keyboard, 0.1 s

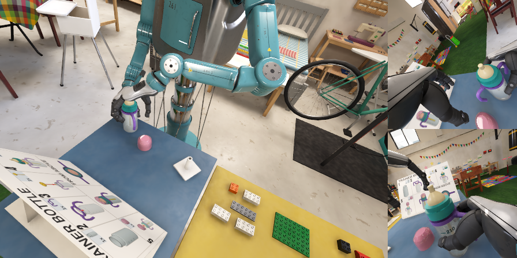R -168 543 556, 53 48 -70, -79 -4 -61, 51, tips 15 11 125, 22 76 125, 5 77 125. L -126 446 471, -5 100 -6, 94 6 32, 73, tips 15 -3 124, 21 -91 126, 4 -91 126. Base. Camera 613, 13 71 70, 98 -19 0

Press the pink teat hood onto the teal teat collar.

R> x15 L> d7 f14 i1 q7 x1
